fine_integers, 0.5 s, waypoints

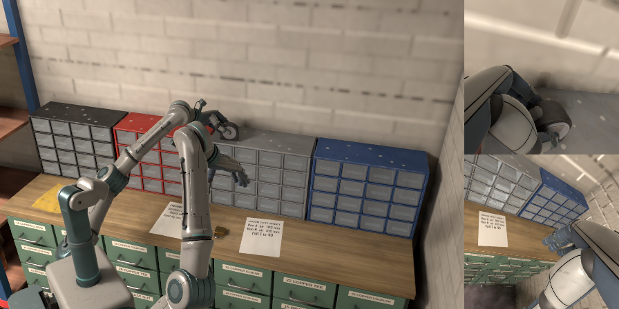R 416 -119 1444, 0 0 -100, 99 14 0, 93, tips 15 -10 122, 21 103 119, 4 105 123, -13 105 119, -28 101 98. L 743 324 1346, 58 -57 -58, -70 -72 1, 26, tips 15 -21 122, 20 -62 123, 4 -63 122, -13 -63 119, -27 -63 108. Camera -149 -976 2152, 49 71 -51, 82 -57 0
41647,-11940,144434,20555,23757,-5,9310,1482,-971,12204,2128,10338,11907,393,10506,12291,-1256,10535,11947,-2838,10149,9843,74297,32447,134626,23337,-9397,12027,2637,1481,-2135,12184,2012,-6226,12264,438,-6318,12226,-1256,-6318,11944,-2748,-6283,10806

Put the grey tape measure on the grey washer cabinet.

41579,-11962,144453,20554,23755,1,9310,1481,-970,12205,2128,10337,11907,393,10506,12291,-1256,10535,11947,-2838,10148,9844,74233,32428,134000,23329,-9395,12033,1141,1843,-5209,11017,1990,-4466,11785,393,-5799,12028,-1253,-5920,11839,-2744,-6084,10805
